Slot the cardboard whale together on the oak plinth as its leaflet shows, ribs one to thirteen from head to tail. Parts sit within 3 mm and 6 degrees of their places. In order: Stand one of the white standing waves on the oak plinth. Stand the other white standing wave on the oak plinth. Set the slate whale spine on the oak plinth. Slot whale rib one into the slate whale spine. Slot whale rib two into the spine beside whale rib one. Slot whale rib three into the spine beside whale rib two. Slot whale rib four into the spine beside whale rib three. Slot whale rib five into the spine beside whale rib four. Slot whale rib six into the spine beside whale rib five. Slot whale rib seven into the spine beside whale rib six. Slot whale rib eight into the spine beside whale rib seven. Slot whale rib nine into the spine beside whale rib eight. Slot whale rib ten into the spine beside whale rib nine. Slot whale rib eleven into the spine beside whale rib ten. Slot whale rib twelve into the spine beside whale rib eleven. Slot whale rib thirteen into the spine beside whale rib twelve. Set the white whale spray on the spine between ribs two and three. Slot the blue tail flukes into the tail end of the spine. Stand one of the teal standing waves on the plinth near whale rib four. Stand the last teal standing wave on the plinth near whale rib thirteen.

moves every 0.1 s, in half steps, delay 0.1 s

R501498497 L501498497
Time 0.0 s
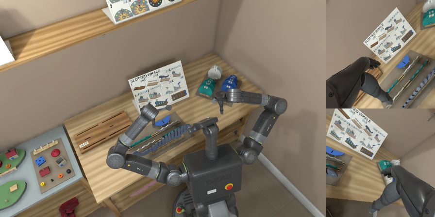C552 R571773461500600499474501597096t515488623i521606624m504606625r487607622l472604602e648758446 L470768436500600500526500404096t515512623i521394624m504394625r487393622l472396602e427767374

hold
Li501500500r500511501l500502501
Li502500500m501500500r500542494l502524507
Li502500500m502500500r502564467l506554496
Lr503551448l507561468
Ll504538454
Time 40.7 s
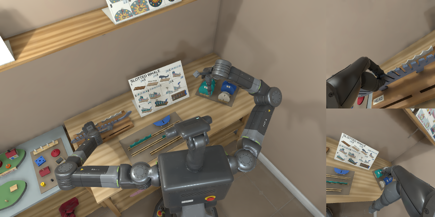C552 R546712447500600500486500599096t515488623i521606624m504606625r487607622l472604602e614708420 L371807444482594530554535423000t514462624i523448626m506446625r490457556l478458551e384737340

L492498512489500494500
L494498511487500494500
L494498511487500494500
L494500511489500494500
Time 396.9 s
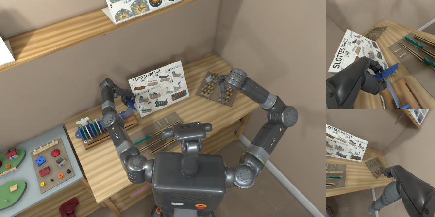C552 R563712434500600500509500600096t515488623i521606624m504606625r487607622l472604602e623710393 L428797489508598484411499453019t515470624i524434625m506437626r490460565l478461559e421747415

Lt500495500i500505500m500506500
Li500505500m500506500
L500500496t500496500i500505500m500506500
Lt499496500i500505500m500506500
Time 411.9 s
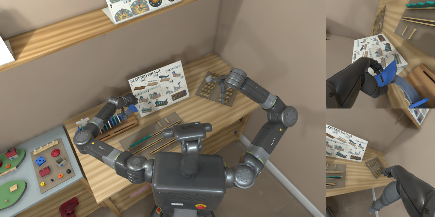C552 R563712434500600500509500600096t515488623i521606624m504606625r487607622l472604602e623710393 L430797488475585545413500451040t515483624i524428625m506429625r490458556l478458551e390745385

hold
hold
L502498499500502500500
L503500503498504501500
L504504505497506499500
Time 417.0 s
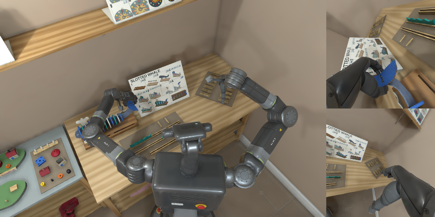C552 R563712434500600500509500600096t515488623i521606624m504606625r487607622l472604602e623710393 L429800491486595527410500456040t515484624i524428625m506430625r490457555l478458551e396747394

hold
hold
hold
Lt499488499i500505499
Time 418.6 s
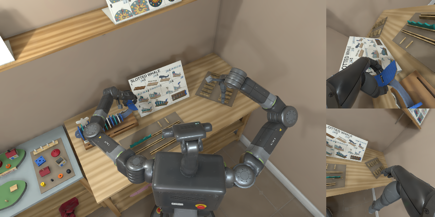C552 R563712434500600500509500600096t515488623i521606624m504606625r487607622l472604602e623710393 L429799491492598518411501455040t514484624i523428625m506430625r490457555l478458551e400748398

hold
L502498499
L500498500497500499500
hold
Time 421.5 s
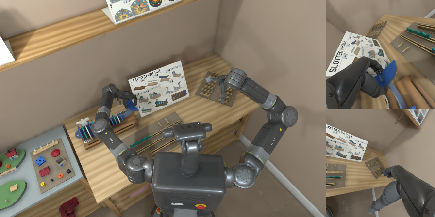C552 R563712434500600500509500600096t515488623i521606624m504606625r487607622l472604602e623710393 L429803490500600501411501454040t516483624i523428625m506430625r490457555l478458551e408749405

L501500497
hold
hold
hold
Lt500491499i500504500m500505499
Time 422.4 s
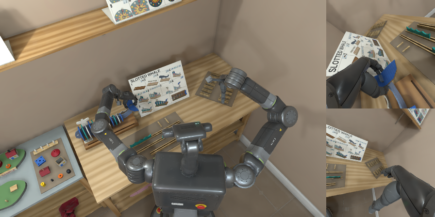C552 R563712434500600500509500600096t515488623i521606624m504606625r487607622l472604602e623710393 L429803490500600501411500454043t516485624i523427625m507428626r490457555l478458551e407749405

L501486497t500502500i500497500m500498500
L501478497t500506500i500493500m500492500r500501502l500501501
L501470497t500505500i500493500m500491500r500502504l500502504
L503460497t500502500r500502507l501503504
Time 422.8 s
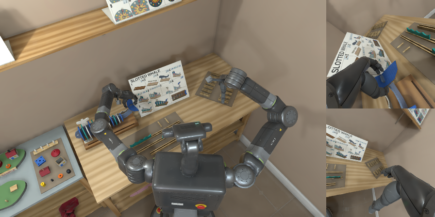C552 R563712434500600500509500600096t515488623i521606624m504606625r487607622l472604602e623710393 L429800490500600502411501454054t515490624i523421625m507421626r490458557l478459552e407748405

L503456497i500497500l501501505
L501458497
L502464499r500500502l500500503e500478504
L501470497r500500502
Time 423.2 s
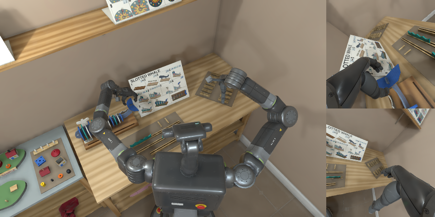C552 R563712434500600500509500600096t515488623i521606624m504606625r487607622l472604602e623710393 L429792490500600502411501454057t515489624i523418625m507418626r490459563l479460557e406745405

L501472497r500500502l500500502
L501478497r500500502
L502484499
L502490499l501501501
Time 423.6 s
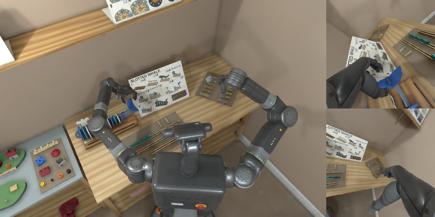C552 R563712434500600500509500600096t515488623i521606624m504606625r487607622l472604602e623710393 L429788490500600502411501454057t515489624i523418625m507418626r490459565l478460559e406742405

hold
hold
hold
L515498488500496500500t500494500i500505500m500506500
L531498480499492498500t500489500i500511500m500512500
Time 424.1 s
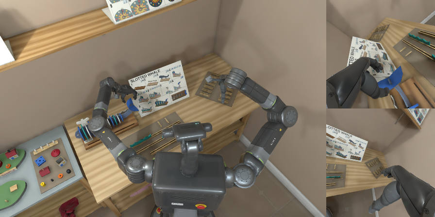C552 R563712434500600500509500600096t515488623i521606624m504606625r487607622l472604602e623710393 L429788490500600502411501454057t515489624i523418625m507418626r490459566l479461560e406742405

L554498467496484495500t500488500i500512500m500513500
L573496455495478493500t500489500i500512500m500513500
L592496443495474493500t500490500i500505500m500506499
L600498436495472491500t499497500i500506500m500504499
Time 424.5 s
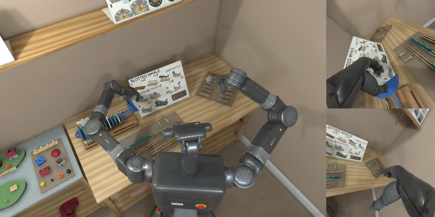C552 R563712434500600500509500600096t515488623i521606624m504606625r487607622l472604602e623710393 L440788484503600499417502444028t516476625i524432626m507434626r490459566l479461560e398743397

L597498439495472491500t499496500e476492471
L586496445496474491500t500498499i500502499m500502499e484490480
L568496459497480493500t501493498i500503499m500504499r500500498l500499498e492492490
L545498472498486494500t500499500i500501500m499500500r500500501l500499500
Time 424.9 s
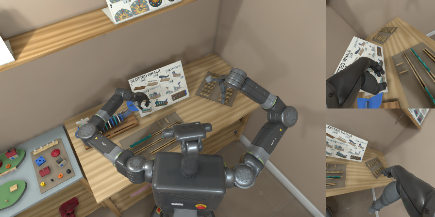C552 R563712434500600500509500600096t515488623i521606624m504606625r487607622l472604602e623710393 L458788472508600498429504430020t515471624i523436625m507436625r490459566l479461560e395742392

L524498484t500496499i500503500m500501500r500500499l500500499
Lt500493498i499504499m500502499r500500497l500500498
Lt500501501i500499501m500499501r500500501l500500501
Li500497500
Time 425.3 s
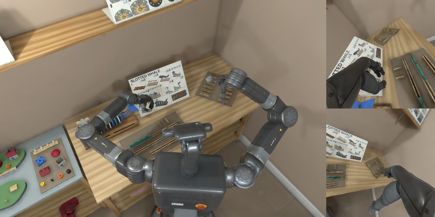C552 R563712434500600500509500600096t515488623i521606624m504606625r487607622l472604602e623710393 L463788470510599497432505426011t515465623i523440624m506439624r490460563l479461558e394742392

Li501497501r500500502l500500502
B501499503
Lt500501500 B503497512
B506494525
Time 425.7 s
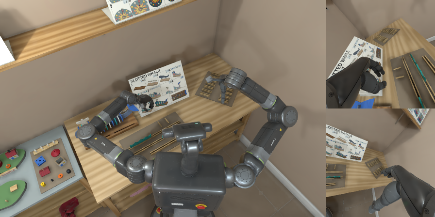C552 R563712434500600500508500600096t515488623i521606624m504606625r487607622l472604602e623710395 L462788470510599497433505426018t515470625i524436626m506436625r490460566l479461560e394742391

B509492538
B513489550
B516487560
B518485568
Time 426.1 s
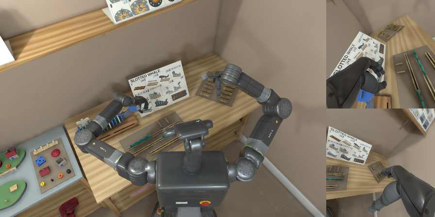C552 R555712443500600500496500600096t515488623i521606624m504606625r487607622l472604602e618710414 L450788466510599498442505419019t515470625i524436626m506436625r490460566l479461560e392742378

B519484574
B519483576
B520483577
B520484576
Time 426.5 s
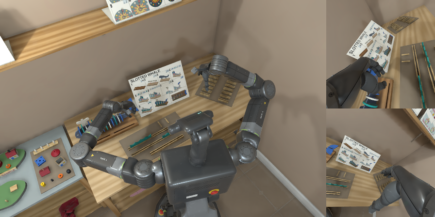C552 R538712457500600500474500597096t515488623i521606624m504606625r487607622l472604602e606710443 L431788457510599501461505408019t515470625i524436626m506436625r490460566l479461560e393742358

B519485572
B517486566
B514487557
B511490545
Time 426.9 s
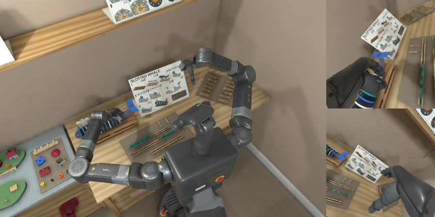C552 R521712466500600500457500590096t515488623i521606624m504606625r487607622l472604602e593710461 L415788446510599502479505402019t515470625i524436626m506436625r490460566l479461560e396742344

B508492534
B505495521
hold
hold
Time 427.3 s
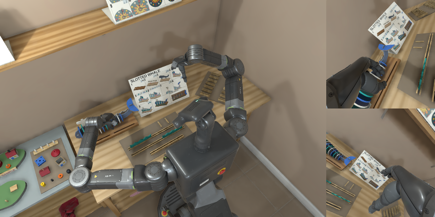C552 R510712469500600500447500585096t515488623i521606624m504606625r487607622l472604602e583710472 L408788438510599504490505401019t515470625i524436626m506436625r490460566l479461560e400742334

hold
hold
hold
L504498500
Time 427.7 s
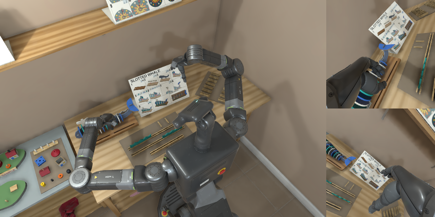C552 R510712469500600500447500585096t515488623i521606624m504606625r487607622l472604602e583710472 L408788438510599504490505401019t515470625i524436626m506436625r490460566l479461560e400742335

L518502502500496500500
L537508501501492497500
L567520502502484495500
L592528505503478492500
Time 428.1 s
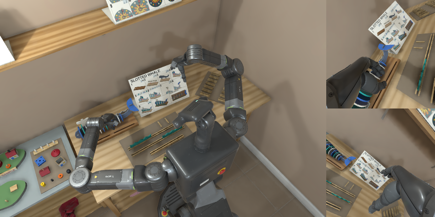C552 R510712469500600500447500585096t515488623i521606624m504606625r487607622l472604602e583710472 L412789438511599504493505400019t515470625i524436626m506436625r490460566l479461560e400742334

L612536508503472490500
L621538509505470490500
L628540511505468490500
L630540508507468491500
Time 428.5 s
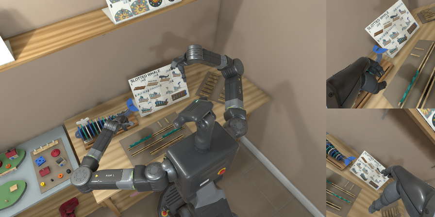C552 R510712469500600500447500585096t515488623i521606624m504606625r487607622l472604602e583710472 L434797440515598509512507401019t515470625i524436626m506436625r490460566l479461560e401748339

L628540509507468491500
L626540510507468491500e528570579
L626542510507468491500e541576589
L626544510508468493500e555586592
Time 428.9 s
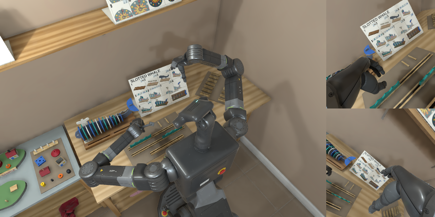C552 R510712469500600500447500585096t515488623i521606624m504606625r487607622l472604602e583710472 L456804442519597516531509405019t515470625i524436626m506436625r490460566l479461560e404757350

L623546508508468493500e573594590
L617550509508470493500e583592582
L588554505507478495500e569574553
L552556501504488499500e547552523
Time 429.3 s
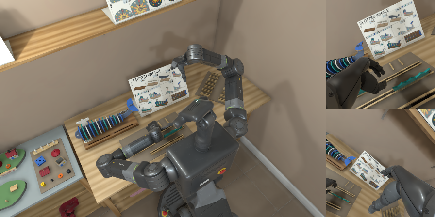C552 R511712469500600500447500585096t515488623i521606624m504606625r487607622l472604602e583710472 L483815444520595526553512416019t515470625i524436626m506436625r490460566l479461560e421778370

L519546499e522530502
L504530499
L499514496
hold
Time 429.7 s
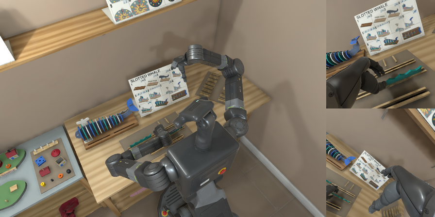C552 R511712469500600500447500585096t515488623i521606624m504606625r487607622l472604602e583710472 L487823445519594527555513418019t515470625i524436626m506436625r490460566l479461560e424783370

hold
hold
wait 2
L497498499
hold
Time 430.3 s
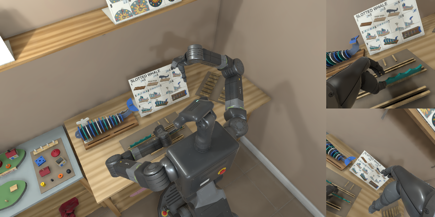C552 R511712469500600500447500585096t515488623i521606624m504606625r487607622l472604602e583710472 L487824445519594527555513418019t515470625i524436626m506436625r490460566l479461560e424783370

L497498499
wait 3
L500518496502500499500t500494500i500506500m500505500
L500536496
L500542496t500494500i500507500m500506500
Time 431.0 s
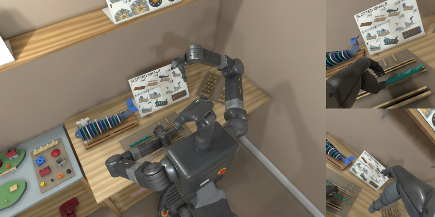C552 R511712469500600500447500585096t515488623i521606624m504606625r487607622l472604602e583710472 L487826444519594527555513418014t515468625i524439626m506439626r490460566l479461560e424784368

L499530498t500495500i500507500m500506500
L501518497t500495500i500507500m500505500
L499510498t500495500m500506500
Lt500496499i499504499m500502499e499498503
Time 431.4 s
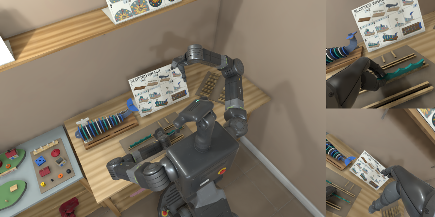C552 R511712469500600500447500585096t515488623i521606624m504606625r487607622l472604602e583710472 L487831444519594528555513418003t515463625i525445627m506445626r490460566l479461560e425786367

Lt501490496i498506497m500504497r500500499l500500498
Lt501484493i497509496m499506496r500500497
Lt501483493m499507496l501500497
Lr500500497
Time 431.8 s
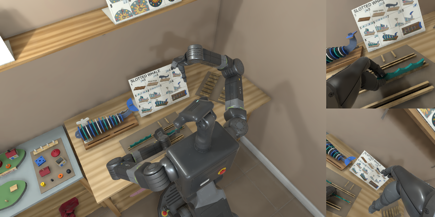C552 R511712469500600500447500585096t515488623i521606624m504606625r487607622l472604602e583710472 L487832444519594528555513418001t515462624i524446626m506446625r490460564l478461558e425786367

L499498498r500500497l501499497
L499490498
L497476497r500500497l500500498
L486446497r499500497l500500498
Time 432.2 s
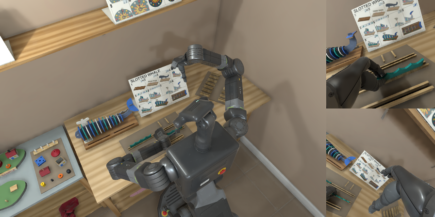C552 R511712469500600500447500585096t515488623i521606624m504606625r487607622l472604602e583710472 L487831444519594528555513418001t515462624i524446626m506446625r491460561l479460555e424785367

L467426493501500502500e468460495
L430424484i498509496r500499498l500499498e444442466
L389440474501500504500e426430430
L364458469501500504500e423426401
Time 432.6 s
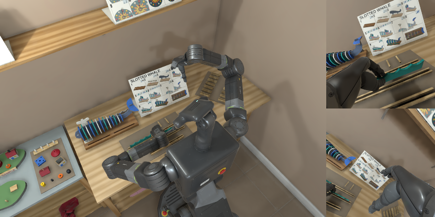C552 R511712470500600500447500585096t515488623i521606624m504606625r487607622l472604602e583710472 L477818443518594528555514418001t515462624i524446626m506446625r490459558l479459553e415775361

L357470467500502504500r499499499l500499499e434424388
L357478469500502504500e450428386
L357484469501502504500e465432387
L357490469501502504500t502484494r500499499e479440395
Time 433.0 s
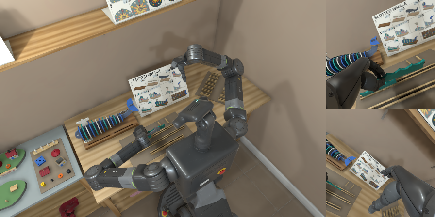C552 R510712469500600500447500585096t515488623i521606624m504606625r487607622l472604602e583710472 L449813437516595528554516417001t515462624i524446626m506446625r490458557l478458552e404761339

L357492469501500504500e488442406
L357494469500500506500
L357494469
L357494469500502504500
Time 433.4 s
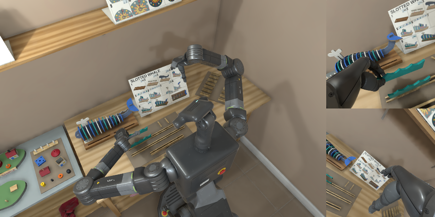C552 R510712469500600500447500585096t515488623i521606624m504606625r487607622l472604602e583710472 L420812431513595528553518417001t515462624i524446626m506446625r490458556l478458551e402751322

L357494469501502504500
L357494469502502506500
L356494470
L363494471500500506500
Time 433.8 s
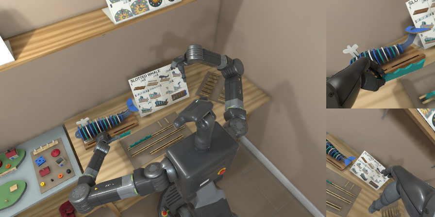C552 R510712469500600500447500585096t515488623i521606624m504606625r487607622l472604602e583710472 L392811425511595529551520416001t515462624i524446626m506446625r490458556l478458551e403745316

L372496474500500506500
L376500477e498512516
L374502478500502504500
L392516488500502504500
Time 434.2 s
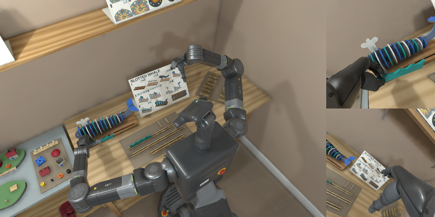C552 R510712469500600500447500585096t515488623i521606624m504606625r487607622l472604602e583710472 L365811420508595529551521417001t515462624i524446626m506445625r490458556l478458551e402747319

L427534506501502504500
L464544518
L486536518
L496518512
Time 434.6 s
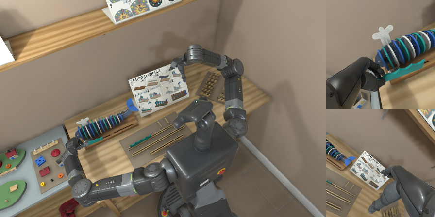C552 R510712469500600500447500585096t515488623i521606624m504606625r487607622l472604602e583710472 L352817420508595529550522416001t515462624i524446626m506445625r490458556l478458551e402753326

L500506506
hold
hold
hold
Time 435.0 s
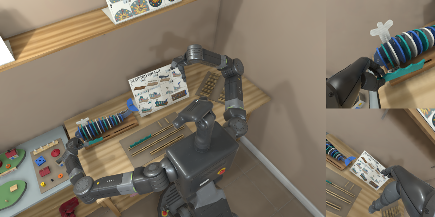C552 R510712469500600500447500585096t515488623i521606624m504606625r487607622l472604602e583710472 L351820422507595529550522416001t515462624i524446626m506445625r490458556l478458551e402755328

hold
hold
L504496500
L506494500
L504494500
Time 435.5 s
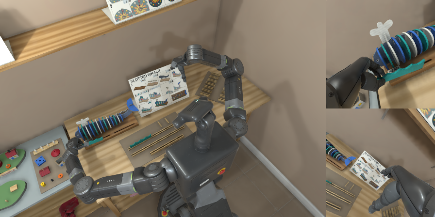C552 R510712469500600500447500585096t515488623i521606624m504606625r487607622l472604602e583710472 L351820422507595529550522416001t515462624i524446626m506445625r490458556l478458551e402755328

hold
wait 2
L503498501
L502500506500496500500
L499502509501494502500
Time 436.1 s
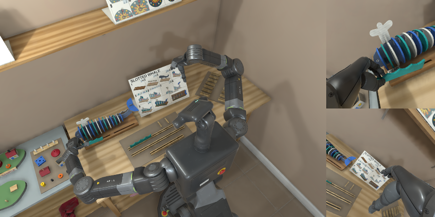C552 R510712469500600500447500585096t515488623i521606624m504606625r487607622l472604602e583710472 L351820423507595529550522416001t515462624i524446626m506445625r490458556l478458551e402755329

L500502511501494502500
L499504509501494502500
L499504509500494500500
L497504508
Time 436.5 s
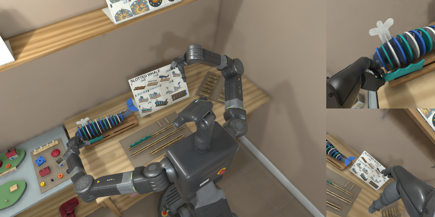C552 R510712469500600500447500585096t515488623i521606624m504606625r487607622l472604602e583710472 L350821425505595530554523419001t515462624i524446626m506445625r490458556l478458551e402755331

L497506508497500499500
L498506505
L501506504
L501504497500502500500
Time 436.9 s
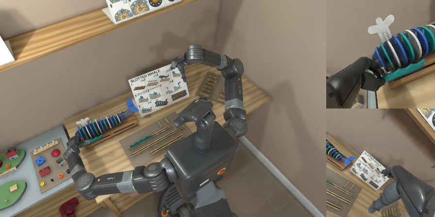C552 R510712469500600500447500585096t515488623i521606624m504606625r487607622l472604602e583710472 L349823426505596529554521418001t515462624i524446626m506445625r490458556l478458551e402756333

L500502496500504500500
L498500494500508500500t503484494
L499500496500508500500
L499500498
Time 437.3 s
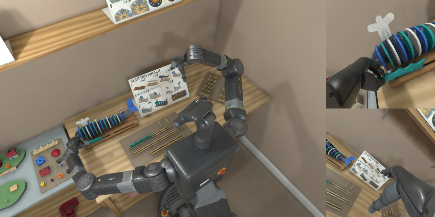C552 R510712469500600500447500585096t515488623i521606624m504606625r487607622l472604602e583710472 L349824425507596528550521416001t515462624i524446626m506446625r490458556l478458551e403758334

L503498501497500499500
L503498503496496500500
L507500506493496498500
L505500509489496500500
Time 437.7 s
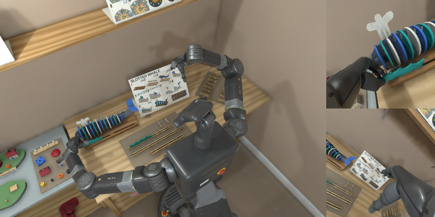C552 R510712469500600500447500585096t515488623i521606624m504606625r487607622l472604602e583710472 L349825426507596526551519416001t515462624i524446626m506446625r490458556l478458551e403758335

L505500507487498499500
L502498506489498500500
L501500504492498501500
L503498501494498502500
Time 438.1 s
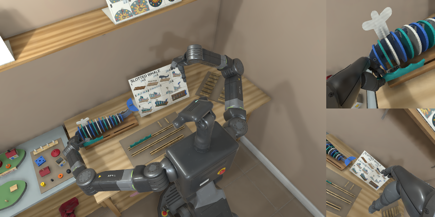C552 R510712469500600500447500585096t515488623i521606624m504606625r487607622l472604602e583710472 L349826427508598519553512416001t515462624i524446626m506445625r490458556l478458551e402756339

L503496501496500501500
hold
hold
hold
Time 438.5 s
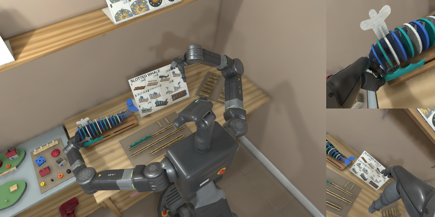C552 R510712469500600500447500585096t515488623i521606624m504606625r487607622l472604602e583710472 L349825427507598517553511416001t515462624i524446626m506445625r490458556l478458551e402755339

Lt501491497i498505498m500503498
L501498497t500499500i500501500m500501500
L496496495502500499500t500501500i500499500m500499500
L490496491506500498500t500501500i500498500m500499500
